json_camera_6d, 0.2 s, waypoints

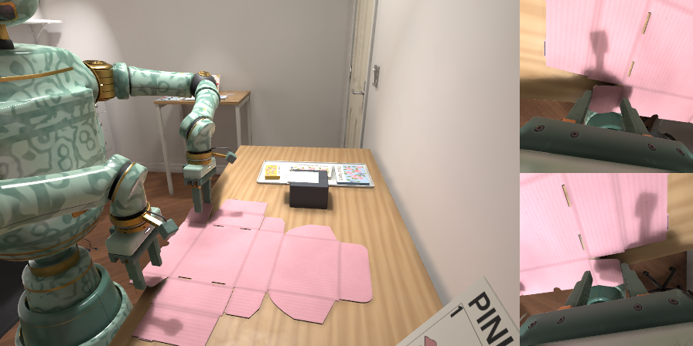R -223 197 637, 5 88 48, -23 47 -85, 52. L -158 85 887, 1 95 31, -23 31 -92, 52. Base. Camera 474, -3 -92 -40
{"right": {"position": [-0.223, 0.197, 0.637], "rotation": [0.972, 0.067, -0.225, -0.229, 0.474, -0.850], "gripper": 0.052}, "left": {"position": [-0.158, 0.085, 0.887], "rotation": [0.973, 0.058, -0.222, -0.228, 0.307, -0.924], "gripper": 0.052}, "base": [0.000, 0.000, 0.000]}

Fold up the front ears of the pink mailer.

{"right": {"position": [-0.225, 0.208, 0.634], "rotation": [0.973, 0.069, -0.221, -0.226, 0.494, -0.840], "gripper": 0.050}, "left": {"position": [-0.156, 0.090, 0.897], "rotation": [0.974, 0.058, -0.221, -0.228, 0.289, -0.930], "gripper": 0.050}, "base": [0.000, 0.000, 0.000]}
